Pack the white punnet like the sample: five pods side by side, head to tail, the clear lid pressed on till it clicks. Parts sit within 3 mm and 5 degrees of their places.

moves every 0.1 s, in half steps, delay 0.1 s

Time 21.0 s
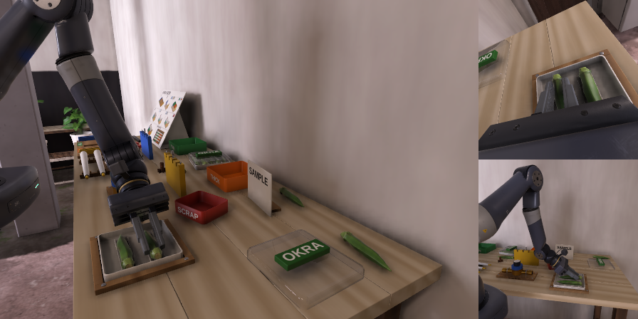C517 R459579365544558431413508451022e412463405

R500500500
R500500500
hold
hold
R498474507503494500500
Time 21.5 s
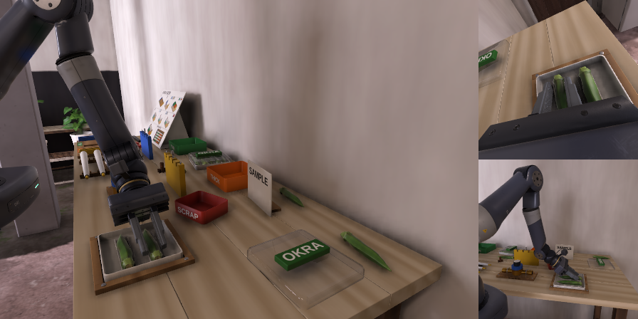C517 R459579366544558431413508451025e412463405

R499448520504488502504
R498440540507480505500
R499450558511472506500
R500452568512466508500
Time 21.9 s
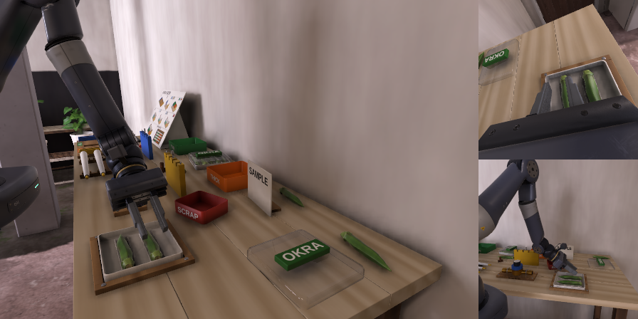C517 R459571370548561437417508444029e405454405

R499454566510464507505
R499454564508464506500
R499454564508464506500
R499454561505464506500
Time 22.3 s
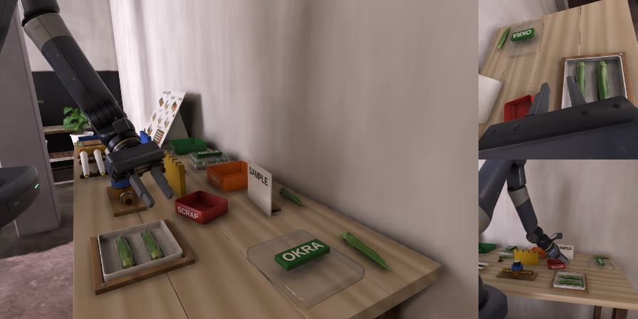C517 R459560387560569459437509423034e388441407

R499456561503464503500
R500456559501464501500
R499456561501464501504
R498456559503464500500
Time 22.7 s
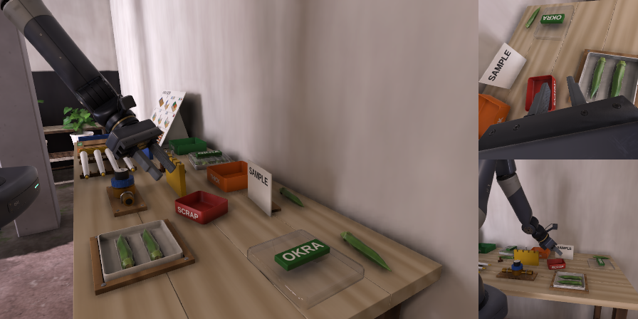C517 R459550400567571478460510409034e377434407

R498456559503462500500
R499452561501462499500
R498452562500464497500
R498454562500464497500
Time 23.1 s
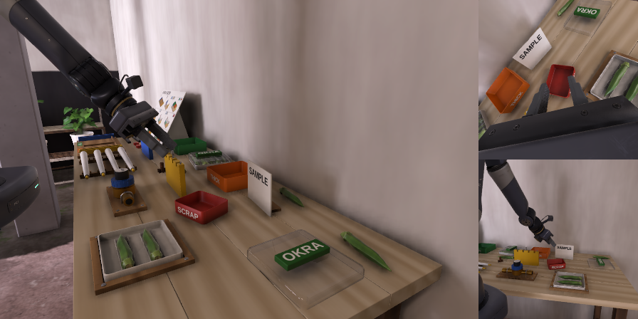C517 R459540414571571498487511401038e367430406

R498456562502464496504
R497458565503462497500
R496464564501462499500
R496468564501462499500
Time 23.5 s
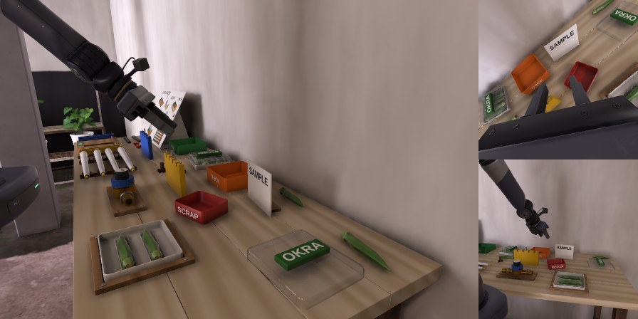C517 R458533426570569516511512401042e361429405

R495472565501464499500
R493478563503464500500
R492482562501462501504
R492490559500462503500
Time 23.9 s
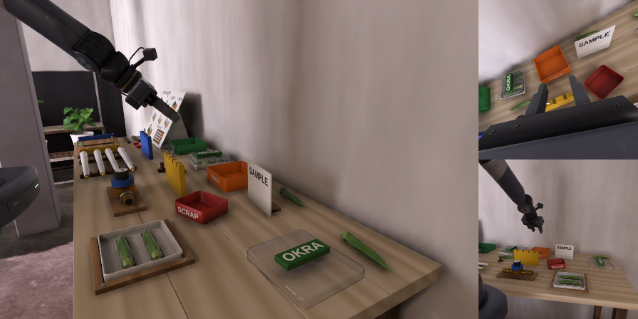C517 R457526442562569538541513410045e360428406

R492496559500464503500
R492502556500464503500
R492506553500462503500
R492512551500462503500
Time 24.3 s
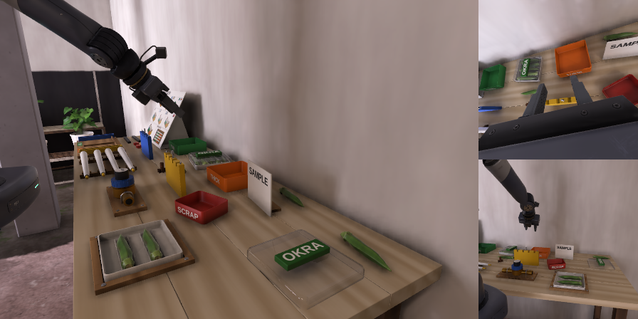C517 R455526453550570551561513422046e364429407

R492514548500464503500
R491518546498462504500
R490522542497462503500
R491526541499464501500
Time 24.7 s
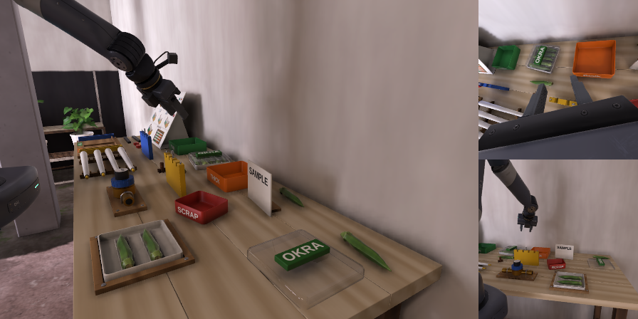C517 R453530465529572563583514445046e375434411

R490528539501464501500
R490532536501464501500
R490534536501464501500
R492538535500462500500
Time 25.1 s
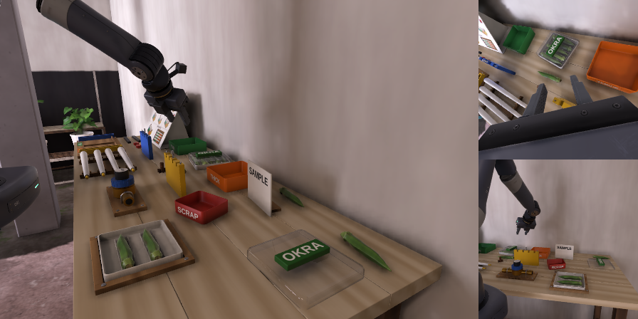C517 R452537474510572569594515470046e385440415

R492540532503462500500
R492542532504464502500
R490546531504464502500
R490550531506464500500
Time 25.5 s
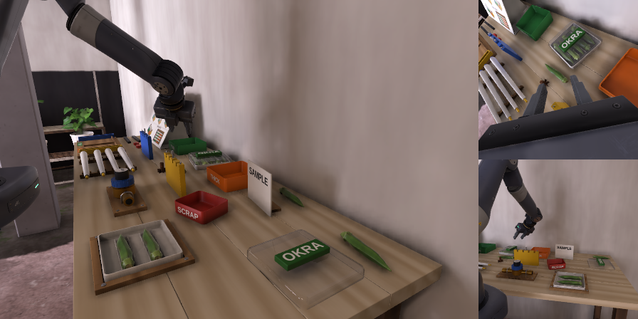C517 R450546481490571570599516498046e397449421

R490552531506464500500
R490554531507466502500
R490558531508464503500
R490558531508464503500
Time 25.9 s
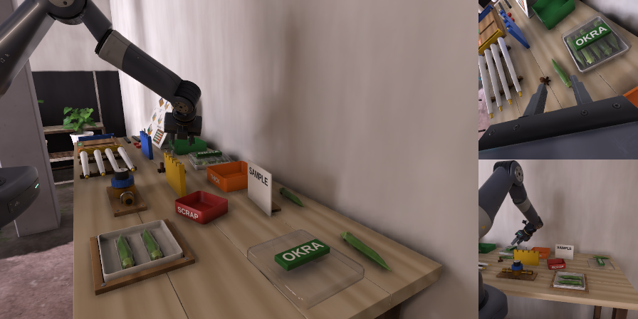C517 R448558489470567568595517525046e408464427

R490556531507468505500
R491546525506476503500
R494532517504484502500
R497514506503492500500
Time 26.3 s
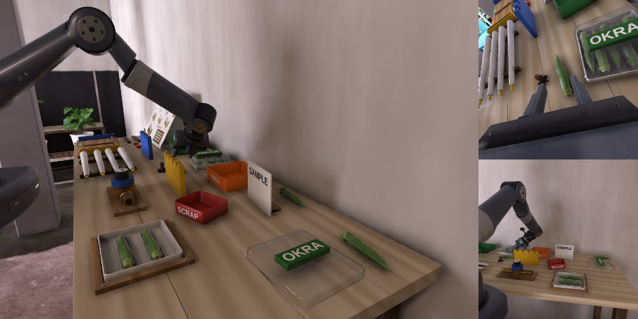C517 R446569495454563563587517546046e415478433

R499502501
R499498499500500500500
hold
R499502499
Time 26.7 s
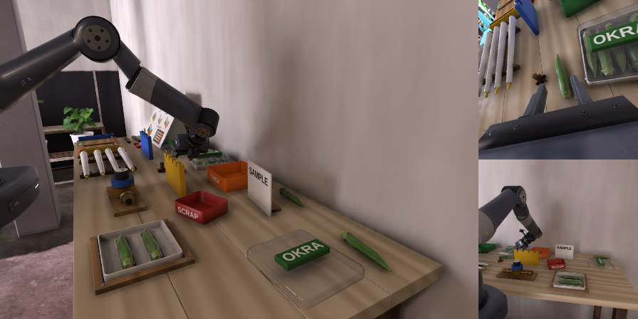C517 R446571495452562562586518548046e415479433

R493522510
R487542518500498500495
R487548515
R491542508
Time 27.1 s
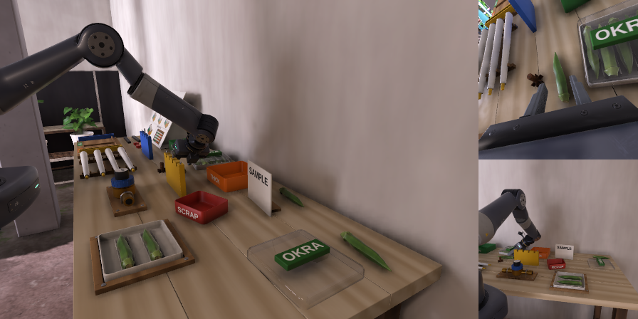C517 R445577498452562562585518549041e416482435

R496524501
hold
R499500499
R499500499500500500476
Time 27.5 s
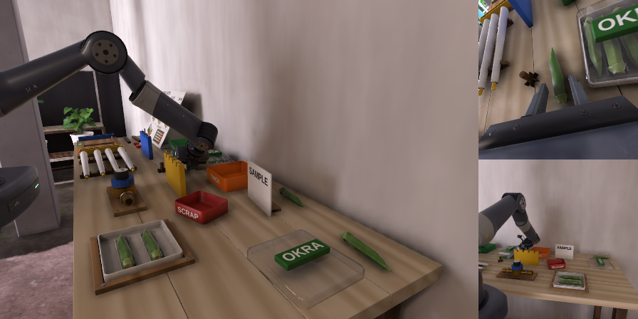C517 R444581499452562562585517549040e417486437

hold
hold
hold
hold
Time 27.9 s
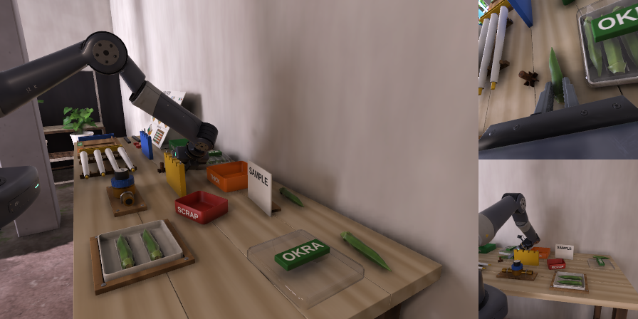C517 R444582499452562562585517549018e417486437

R499498499
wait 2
R499470499500502500497
R500438497499508499500
R502412496497518497500
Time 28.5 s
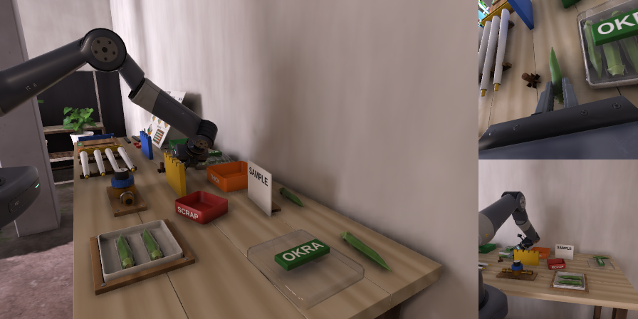C517 R444575499454563563587517547018e415480436

R502402490494526497500
R502400482492532497500
R501414472493536498500
R501426463493536498500
